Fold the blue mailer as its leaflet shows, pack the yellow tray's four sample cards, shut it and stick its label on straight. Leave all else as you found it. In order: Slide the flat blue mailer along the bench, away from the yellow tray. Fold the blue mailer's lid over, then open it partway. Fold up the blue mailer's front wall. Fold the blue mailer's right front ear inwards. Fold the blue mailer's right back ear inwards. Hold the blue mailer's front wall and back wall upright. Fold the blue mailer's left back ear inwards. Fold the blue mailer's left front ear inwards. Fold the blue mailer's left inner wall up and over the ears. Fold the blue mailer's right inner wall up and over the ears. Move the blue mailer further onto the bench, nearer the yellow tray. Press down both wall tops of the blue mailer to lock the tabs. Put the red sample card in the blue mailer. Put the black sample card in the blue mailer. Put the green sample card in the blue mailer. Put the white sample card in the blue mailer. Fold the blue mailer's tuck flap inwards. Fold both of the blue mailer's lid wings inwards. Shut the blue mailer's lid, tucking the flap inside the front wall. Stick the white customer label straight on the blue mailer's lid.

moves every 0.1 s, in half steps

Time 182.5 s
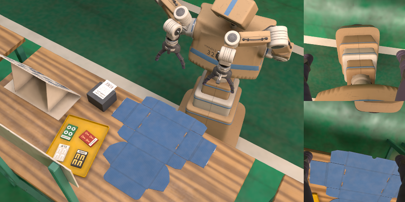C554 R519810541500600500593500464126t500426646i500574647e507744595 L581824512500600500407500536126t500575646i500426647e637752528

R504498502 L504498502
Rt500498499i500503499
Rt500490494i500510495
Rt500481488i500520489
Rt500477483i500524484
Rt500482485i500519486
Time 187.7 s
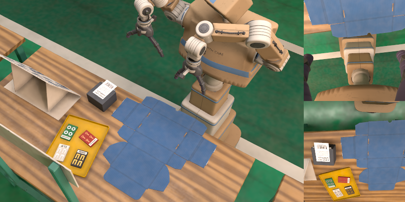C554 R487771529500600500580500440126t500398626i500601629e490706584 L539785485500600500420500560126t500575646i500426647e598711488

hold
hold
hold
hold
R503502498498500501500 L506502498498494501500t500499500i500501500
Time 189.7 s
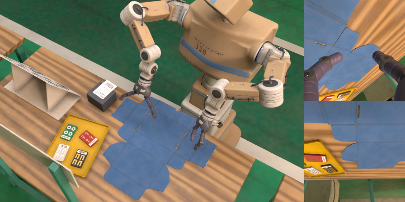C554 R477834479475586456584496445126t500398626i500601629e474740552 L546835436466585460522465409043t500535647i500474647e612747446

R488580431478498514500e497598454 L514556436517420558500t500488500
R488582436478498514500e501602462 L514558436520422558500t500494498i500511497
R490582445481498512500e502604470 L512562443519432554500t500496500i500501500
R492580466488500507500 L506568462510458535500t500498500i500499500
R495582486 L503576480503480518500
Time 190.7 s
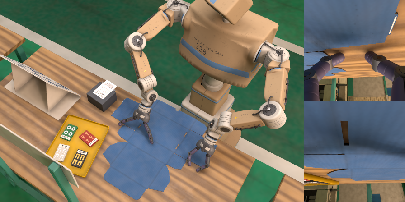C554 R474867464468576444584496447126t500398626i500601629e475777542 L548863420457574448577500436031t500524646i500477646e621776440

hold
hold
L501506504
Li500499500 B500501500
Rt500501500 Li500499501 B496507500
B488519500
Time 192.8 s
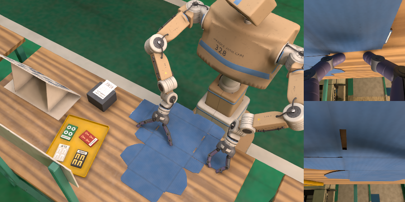C554 R498867462468577444584497447126t500398626i500601629e500777540 L572864419457574448577500436027t500522645i500478646e645777438

R505498506500500500500t500501500 L505498506500500500500t500510503i500494502
R520498523500498500500 L524502527500498500500i500494502
R534498537499496498500 L539506548500496500500t500507501
R537498542499496498500 L544508557502496499500t500503500i500498500
R532500536499496498500 L539508551t500500499i500499500
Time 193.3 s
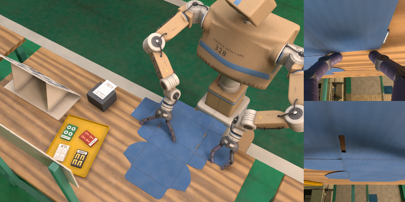C554 R504867468469577444586497449126t500399626i500601629e498776542 L578863426457572446578500438041t500531648i500473648e648778437

R521500524 L528508536503498498500t500498499i500499500e498508501
R515498516 L518506524t500497499i500501500e494504502
R509494511 L511502514t500496500e496500501
R505486506499500498500t500499500 L506492508t500496500i500501500
R507472510e498480501 L498464497502500499500t500496500i500502500
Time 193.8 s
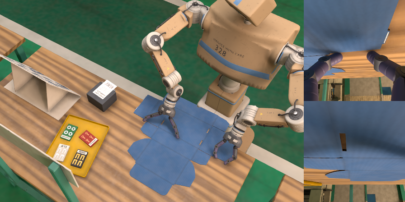C554 R507866472470577443586497450126t500399626i500601629e497776543 L582863431458573446579500439036t500527647i500474647e648779437

R517462519500500500500 L486438485506502505500
R543472540503502500500 L470438480526506523500
R570490558506504501500 L455450477545514541500
R587498567507504500500e542510460 L445456474556520560500
R591500572507504500500e563510447 L442462471564522570500
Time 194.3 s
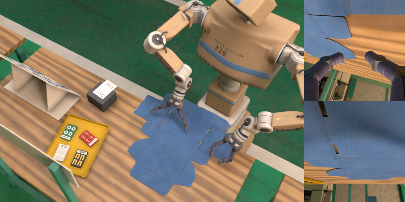C554 R520861484470578446586498449126t500398626i500601629e501774539 L572851426436571472569538439032t500525647i500475647e667774436

R581502569506502501500e578498440 L449470466566524573500
R561506559504502502500e581494445 L460482465560522568500
R541518549e571496455 L474492467554518560500
R525528539e555506470 L483500475543516550500
R511526524e533508484 L491504489525510529500
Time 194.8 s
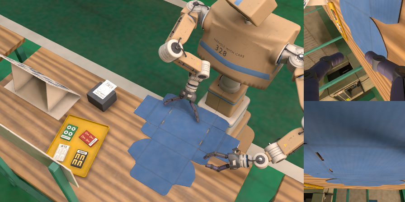C554 R535865498469580448585499447126t500398626i500601629e519774527 L561846418405528514522592466032t500525647i500476647e667794440

R504520512e518506494 L494506502
R502516506 L492508506
R502516506 L490514507
R501514504t500501500 L489520506
R500508503i500501499 L489518506
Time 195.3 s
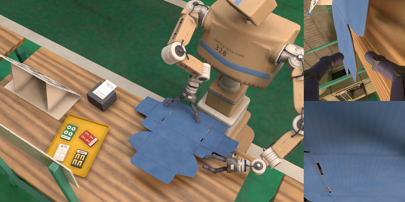C554 R535870499468580449585499447126t500398626i500602629e522776526 L559850418404523517517594470032t500525647i500476647e662800442

L495510506
hold
hold
hold
hold
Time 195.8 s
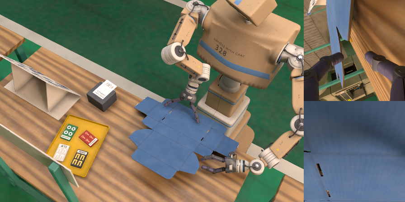C554 R535871499468580449585500447126t500399626i500602629e521777526 L559851418404523517517594470032t500525647i500476647e661801443

Ri500501499
L500494503
L499492506
hold
hold
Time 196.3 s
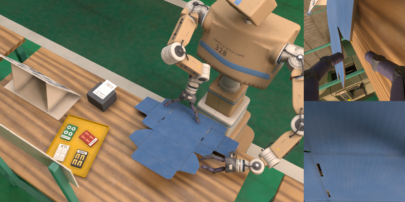C554 R535871499468580449585500447126t500399626i500602629e521777526 L558851419404523517517594470032t500525647i500476647e661800443

hold
L479480509494500502500t500494500i500506500
Rt500499499 L455466517487500503500
L439472522t500494499i500506499
Ri500501499 L436482522t500494499i500506499
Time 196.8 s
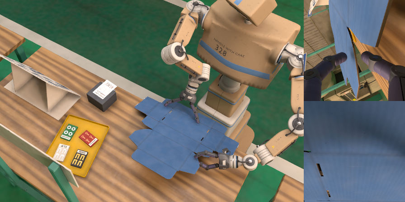C554 R535871499468580449585500447126t500399627i500602628e521777526 L548846422404523516516592464020t500518646i500481647e657799442

Rt500499499 L439490522t500494500i500506500
L452492517
L475494510t500495500i500505500
Rt500498499 L491496505t500494500i500505500
Li500505500
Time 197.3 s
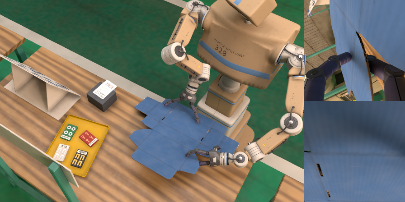C554 R535871499468580449585500447126t500398626i500602628e522777526 L540846424404523516516592464004t500509646i500489647e649800443

Lt500495500i500505500
Lt500499500i500501500
Lt500490495i500515493
R501496502 Lt500481489i500528483
R502488499t500501500 Lt500475484i500536475
R499464483495494504500 Li500534477
R498442461489488509500
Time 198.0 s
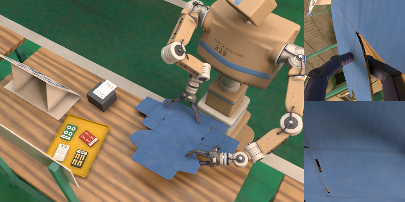C554 R535868497469579447586500449126t500399626i500602629e521774526 L540846424404523516516592464000t500506645i500493645e649800443

R502444430481486512500i500501500 Lt500476485i500534478
R506462410476484511500
R505490421476486511500i500499501e482524506
R499512440479490509500e474546515 L499496506496502501500
R494524466486494505500i500499500e474540515 L502494509480504503500
